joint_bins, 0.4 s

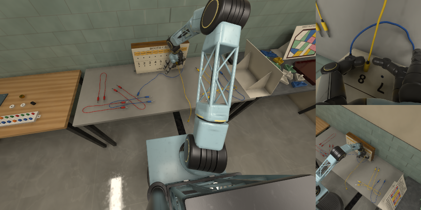R joints 16 45 20 90 -45 43 -72, 851 -113 73, 19 -27 -94, -16 94 -30, 17, tips 0 -21 157, 30 120 161, 0 20 160, -30 119 162. Torso joints 494. Base. Camera 8 194 781, 52 -8 -85, -14 -99 0

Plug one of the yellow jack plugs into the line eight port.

134 112 132 149 135 124 128 39 128 128 128 128 128 128 128 127 129 128 129 127 128 128 128 128
